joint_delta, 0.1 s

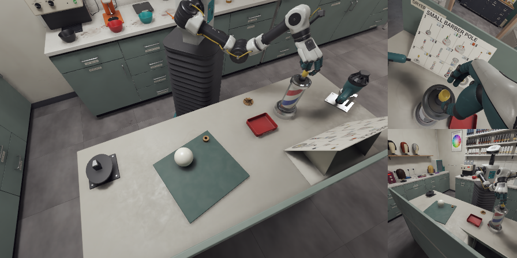R joints 59 -7 83 -21 -102 37, 640 -219 303, 17 17 -97, 77 -63 2, 40, tips 15 20 124, 24 74 125, 6 74 125, -10 40 66, -22 39 60. Torso joints 370. Base. Camera 503 -1049 841, -28 50 -82, 90 44 -4

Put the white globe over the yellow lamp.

R544512486474463535553t500471500i500528500m500528500r500500500l500500499 B500500500
